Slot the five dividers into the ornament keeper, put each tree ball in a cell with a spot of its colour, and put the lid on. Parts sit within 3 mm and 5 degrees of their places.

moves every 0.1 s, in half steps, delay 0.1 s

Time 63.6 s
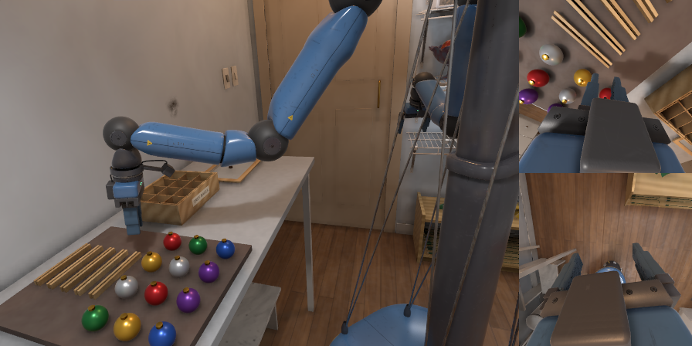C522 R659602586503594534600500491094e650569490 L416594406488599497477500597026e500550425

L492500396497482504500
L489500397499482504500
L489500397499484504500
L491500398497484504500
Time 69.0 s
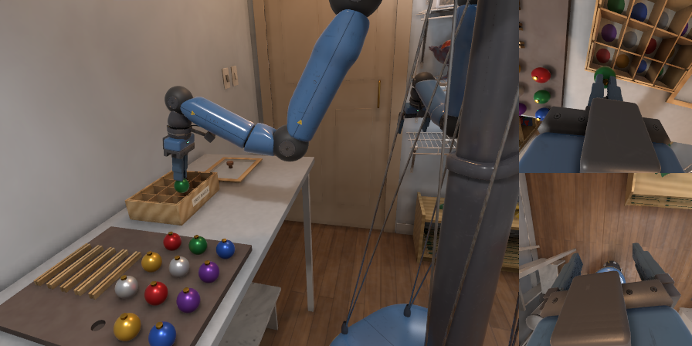C522 R659602586503594534600500491094e650569490 L434586472482598505530500595011e515559448

L521498600500522500500
L521498600500520500500
L519500600502520500500
L518500594502520500500
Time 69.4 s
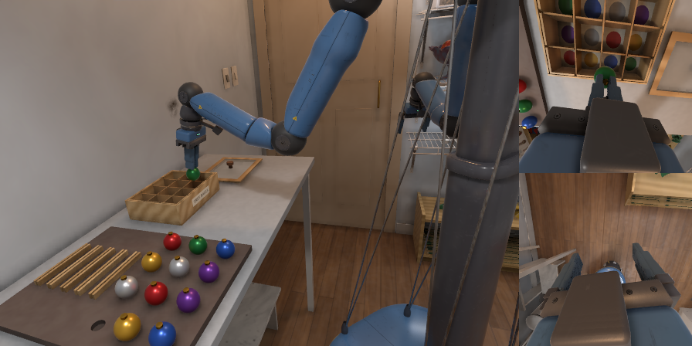C522 R659601586503594534600500491094e650569490 L438586492483598508543501590011e515558455

L517500586500518500500
L513506561500514500500
L507512533
L504508513
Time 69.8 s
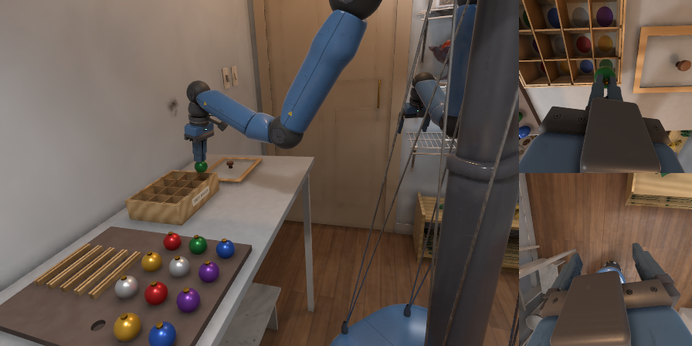C522 R659602587503594534600500491094e650569490 L441587508484598509554501584011e514556462

L502502502502502500500
hold
hold
L496514497
